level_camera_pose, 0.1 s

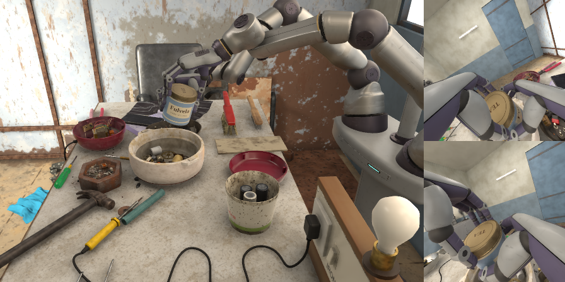R -99 433 1010, -5 47 -88, -96 -28 -9, 77, tips 17 6 138, 27 99 139, 5 100 138, -16 97 134. L -81 385 1007, -29 96 6, 94 28 20, 81, tips 17 -6 138, 27 -103 139, 5 -104 138, -16 -101 134. Camera 628, 0 48 88, 100 0 0
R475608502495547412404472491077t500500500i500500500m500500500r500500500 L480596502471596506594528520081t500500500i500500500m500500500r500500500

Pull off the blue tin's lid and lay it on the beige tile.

R475608503495547412404472491062t503553488i498471497m500480497r501492500 L481592501471595506594528520066t504451490i498531498m500517498
